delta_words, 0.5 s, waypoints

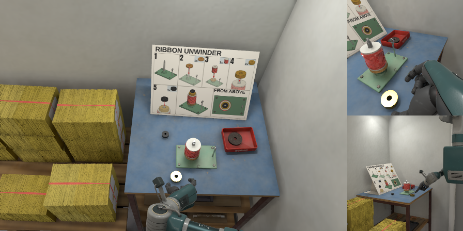R 59 947 348, -15 75 64, 97 0 23, 44, tips 15 6 124, 15 87 125, 6 44 74, -10 40 66, -22 40 59. Base. Camera 1821, 3 83 56, 100 -4 0

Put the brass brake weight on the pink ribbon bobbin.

R left 6 down 27 away 25 tipaway 0 close 7t500504500i500495500m500500500r500500500l501500501 B500500500
